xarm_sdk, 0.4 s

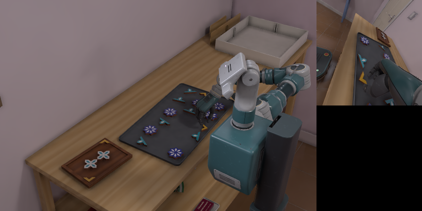R 366 -320 881, 2 1 -100, 41 91 2, 13, tips 15 27 125, 15 66 125, 7 44 74, -10 40 66, -21 39 60. Base. Camera -396 1088 2091, 48 -66 -58, -81 -59 0
arm.set_servo_cartesian([366.3, -320.2, 881.3, 179.1, 0.6, 155.8])
arm.set_gripper_position(111)
arm.move_thumb(14.9, 27.2, 124.6)
arm.move_index(14.8, 65.9, 125.3)
arm.move_middle(6.7, 43.7, 73.6)
arm.move_ring(-10.0, 40.3, 65.9)
arm.move_little(-20.9, 38.7, 59.8)
base.move(0.0, 0.0, 0.0)

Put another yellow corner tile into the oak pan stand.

arm.set_servo_cartesian([366.2, -320.9, 860.6, 178.7, -0.1, 155.8])
arm.move_thumb(14.8, 27.4, 124.6)
arm.move_index(14.8, 66.3, 124.9)
arm.move_middle(6.6, 43.8, 73.8)
arm.move_ring(-10.0, 40.3, 65.1)
arm.move_little(-20.6, 38.8, 60.0)
